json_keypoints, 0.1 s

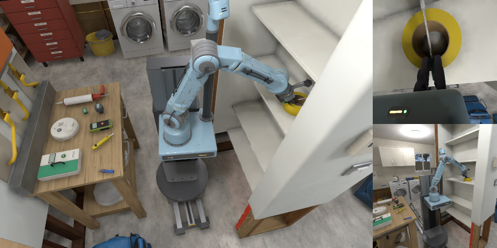R 108 555 321, -10 63 -77, 99 15 -1, 11. Camera 792 29 1074, -62 2 -79, 7 100 -3
{"arm": {"points": [119.7, 479.3, 413.2, 92.7, 552.9, 321.1, 122.9, 557.3, 320.8]}}

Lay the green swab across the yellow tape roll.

{"arm": {"points": [120.3, 480.9, 414.0, 94.6, 554.1, 321.3, 122.1, 558.1, 321.1]}}
